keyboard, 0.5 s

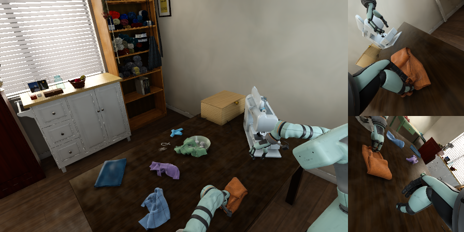R 391 714 800, 1 100 0, -98 0 22, 25, tips 13 21 104, 18 59 105, 4 58 105. L 177 831 612, 5 100 7, -60 9 -79, 0, tips 12 -28 105, 15 -41 105, 4 -40 105. Base. Camera 845, -4 47 88, 100 8 0

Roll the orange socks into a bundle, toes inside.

R> x1 L> d1 r11 k2 j1
